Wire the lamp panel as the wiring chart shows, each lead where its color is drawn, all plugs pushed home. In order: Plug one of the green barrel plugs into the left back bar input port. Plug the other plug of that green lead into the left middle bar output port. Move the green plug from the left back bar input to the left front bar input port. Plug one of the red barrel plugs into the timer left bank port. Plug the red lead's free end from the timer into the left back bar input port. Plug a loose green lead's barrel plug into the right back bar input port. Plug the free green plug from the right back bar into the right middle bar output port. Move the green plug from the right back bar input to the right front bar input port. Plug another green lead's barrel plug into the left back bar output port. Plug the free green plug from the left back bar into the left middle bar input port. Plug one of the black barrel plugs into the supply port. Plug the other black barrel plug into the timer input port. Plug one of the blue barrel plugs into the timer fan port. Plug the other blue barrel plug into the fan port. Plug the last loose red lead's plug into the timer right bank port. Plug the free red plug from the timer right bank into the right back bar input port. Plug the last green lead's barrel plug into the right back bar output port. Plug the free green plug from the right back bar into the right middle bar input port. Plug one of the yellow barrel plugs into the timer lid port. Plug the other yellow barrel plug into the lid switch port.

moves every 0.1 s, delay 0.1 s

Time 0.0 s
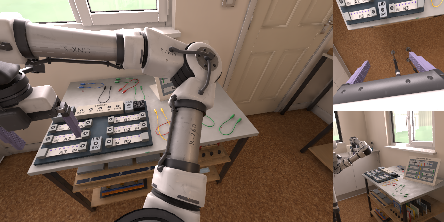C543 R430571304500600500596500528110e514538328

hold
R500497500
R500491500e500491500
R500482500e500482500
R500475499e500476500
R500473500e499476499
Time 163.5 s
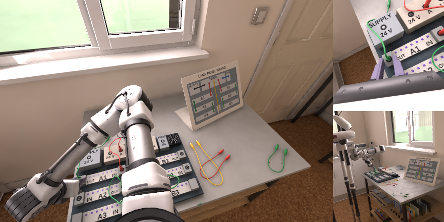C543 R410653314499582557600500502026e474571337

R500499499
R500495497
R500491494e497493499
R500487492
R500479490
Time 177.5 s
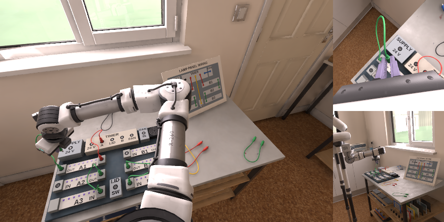C543 R390629334455587518535499594011e505566338

R499498475508524514500
R499498476509524513500
R499498477510524512500e460516503
R500500479511522511500e453514501
R501503481510519508500
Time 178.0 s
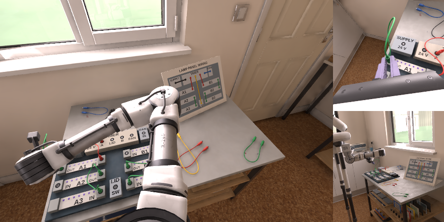C543 R389628321450570550571500571011e495573339

R501508483508515506500
R501514485505511504500
R501517488503507502500e474513495
R501521490502503501500
R500522492
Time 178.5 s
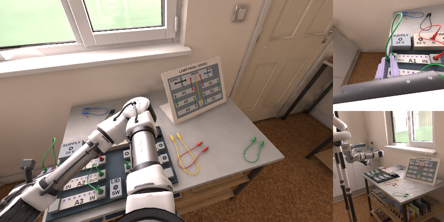C543 R390633313457558569585501552011e476582337

R500520493
R500516495
R500512496e495505498
R500509498
hold
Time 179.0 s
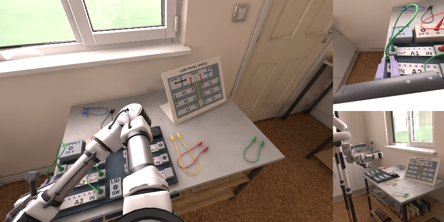C543 R390642310458557570586500551011e472588336

hold
hold
R501503499
R502507498
R502508498
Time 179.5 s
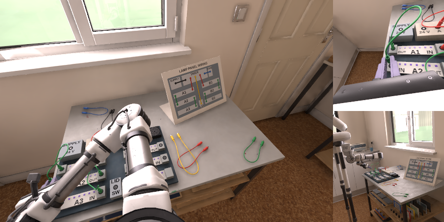C543 R390644309458557570586500552011e471588335

R501507499
R500506499
R500506500
R500507500
R500507500
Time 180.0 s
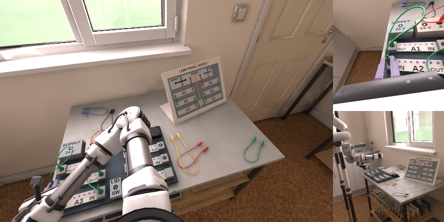C543 R390648308458557570586500552011e471591335

R500508500e499501500
R500509500e497500499
R500511499e498503499
R500511499
R500511500
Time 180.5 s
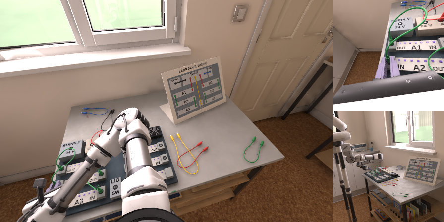C543 R390650309457556571586501551011e470592335

hold
hold
R500504499
R500501499
R500499499
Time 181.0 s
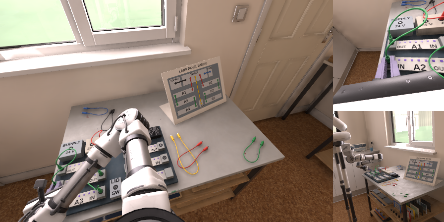C543 R390651309457556571586500551011e470592335

R500498499
hold
hold
R500500500
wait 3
R500500500500500500515
hold
hold
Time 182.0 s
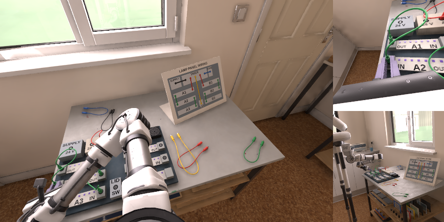C543 R390651309458557570586500552011e471592335

hold
hold
hold
R501499499
R503496496
R505491492
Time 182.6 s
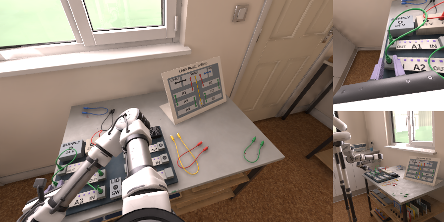C543 R390651308458557570586500552026e471592335

R506487489
R507481488
R508471487e495489500
R507465488e495485501
R505464491e493478500
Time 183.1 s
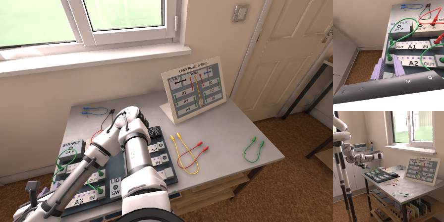C543 R394640303457557570586501552026e470590335

R503468495e492467500
R501473498e492461500
R500480499
R500490500e498482499
R501498501
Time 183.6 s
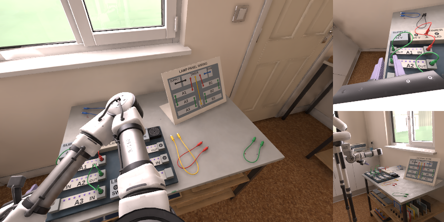C543 R395627300457557570586501552026e467576335

hold
hold
B500501500
B501504500
R499500500 B503510500
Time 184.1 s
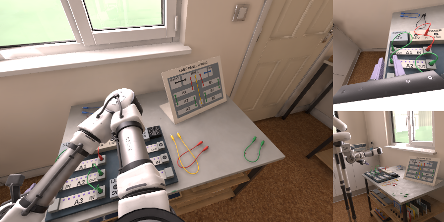C543 R395626301458557570586500552026e467573335

B505516500
B506522500
B507528500
B508533500
B510536500
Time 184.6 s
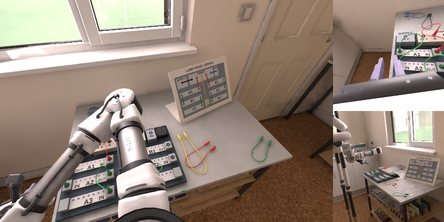C543 R395625301457557570586501552026e468573335

B511539500
B511542499
B511544499
B512544500
B512544500
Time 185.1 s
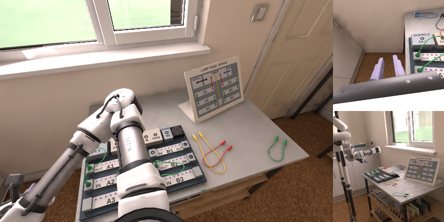C543 R395626301458557570586500552026e469573335

B512543500
B511541500
B510538500
B509535500
B508531500
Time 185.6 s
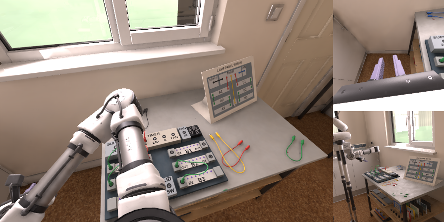C543 R395626301458557570586500552026e469573335

B507526500
B505521499
B504515499
B502508500
hold
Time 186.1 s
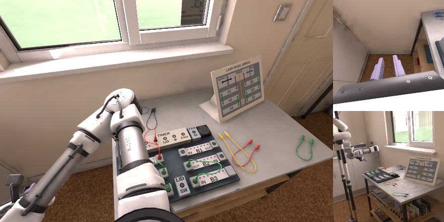C543 R395626301458557570586500552026e467573335

hold
hold
hold
R500501502501499499500
R500501505501499497500
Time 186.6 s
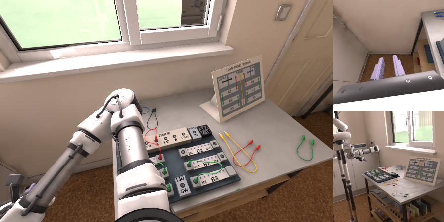C543 R395626301458557570586500552026e467573335

R500502508502498495500e506501502
R499503510503497493500e506502502
R500504513503496492500e508502501
R500504515504496490500e511502504
R501505519504495488500e513504503
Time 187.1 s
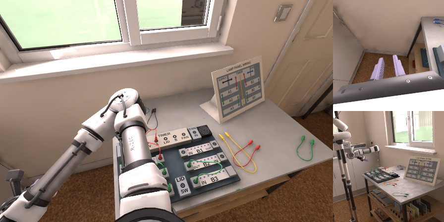C543 R395627306461559571582489555026e469573336

R501505522505494487500e514503503
R502505524505493485500e515501503
R502507527505492484500e517502503
R503507530505491483500e519500503
R505508533505491481500e520502503
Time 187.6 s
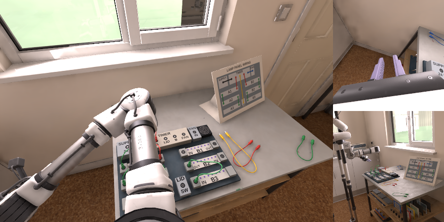C543 R396630316467561572571466562026e477574337

R507508535505490480500e522503503
R509508537505489479500e524502503
R511507539505488479500e524499502
R513509540505487478500e524503501
R515509542504487478500e527503501
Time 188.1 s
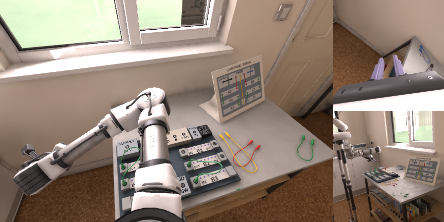C543 R400634337477565572538438568026e488575339

R518509544503486477500e528502500
R521507545503486477500e528502499
R524508545503485477500e528504498
R526508545502485477500e527504497
R528507545502485477500e527502497
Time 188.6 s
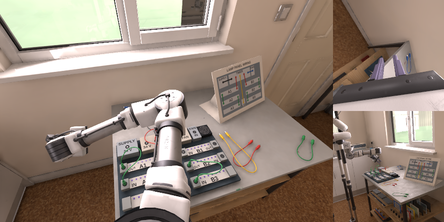C543 R410639360487569571492428568026e502576339

R531507544502485477500e527502496
R534507544501484478500e527501495
R536507542500484478500e527502495
R537506541500484479500
R538505538500485480500
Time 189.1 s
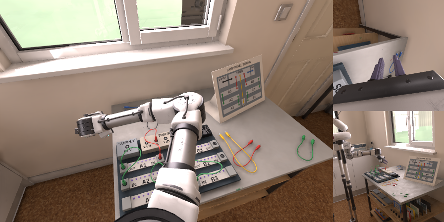C543 R427642382495572570447439559026e516576336

R539504537501485481500
R540504534500486481500
R540504532500487482500
R540503529499487483500
R539504526499487484500
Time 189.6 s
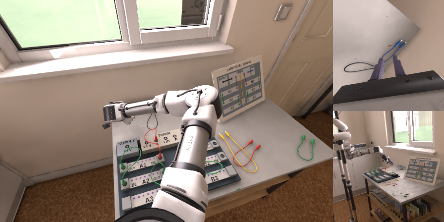C543 R447644400502572569417462541026e525568333

R538503524499489485500
R535503521499490487500
R533502518499490488500
R531501515499491489500
R528501513499493490500e531548489
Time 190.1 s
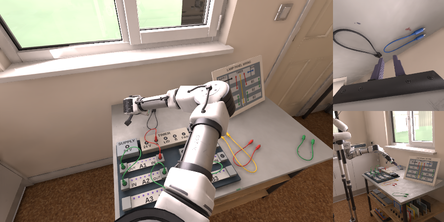C543 R465646412506572569404485524026e531563330

R524501512500494492500
R523503510499495493500
R516500508500495494500
R511500504500497496500
R508501503500498498500
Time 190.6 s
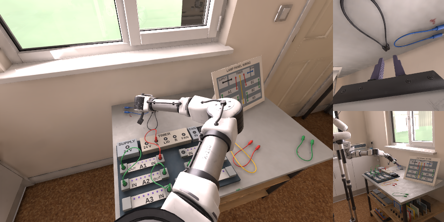C543 R476647417509572569401499514026e540574326

hold
hold
R500500500
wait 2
Re506528496
hold
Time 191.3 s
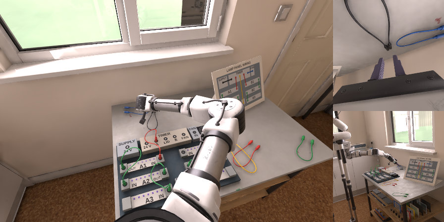C543 R478647418509572569401500513026e541574326

R501501500500501500488
R498502501
R496509501
R494517501500501500500
R493523501
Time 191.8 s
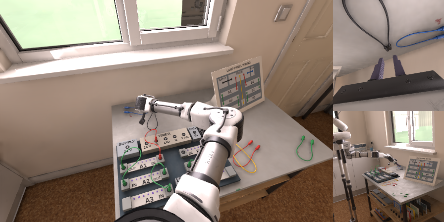C543 R477649418509572569401500514026e542582325

R495522501
R498517501
R499509500
hold
hold
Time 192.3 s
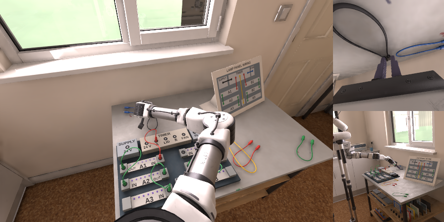C543 R475658418510572569401500515014e538587326

hold
R500502500
R500504500
R499505500
R499505500
R499506500
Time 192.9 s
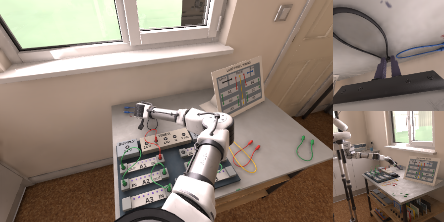C543 R475659418510572569401500514014e538588326

R499506500
R499504500
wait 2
R500501500500500500524
R500500500
R502500500
R504500499
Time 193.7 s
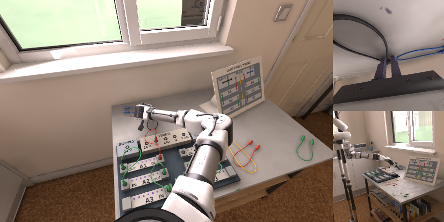C543 R475661418510572569401500515014e538590327

R507500499
R507500499
R506500500
hold
R499500501
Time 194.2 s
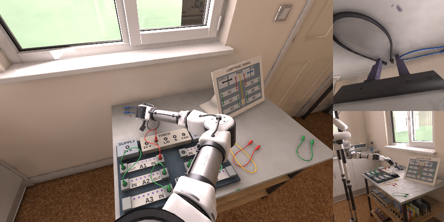C543 R477661418510572569401500515038e540589325

R494500501
R493500501
R494500501
R497500500
hold
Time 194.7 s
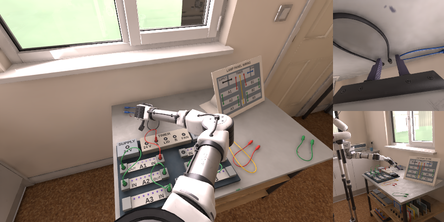C543 R475661418510572569401500515038e538589326

hold
R500500500500500500479
hold
hold
hold
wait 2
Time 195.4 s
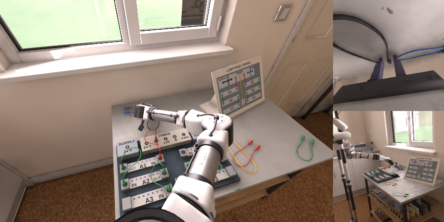C543 R475661418510572569401500515019e538590326

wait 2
R501500504502499499504
R501499507505499499500
R501500509507500499500
R502500509507500499500
R502500508506500499500
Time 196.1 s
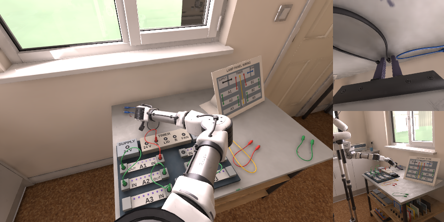C543 R475661420510568573401500514017e538591326

R502500509506500499500
R501500507505500499500
R501500506505500500500
R501500505504500500500
R501500504503500500500
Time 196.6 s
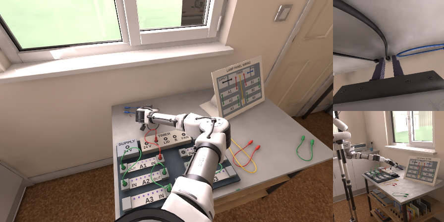C543 R476661424511560579401500514021e537593326

R500500503502500499500
hold
hold
hold
R500500500500500500479
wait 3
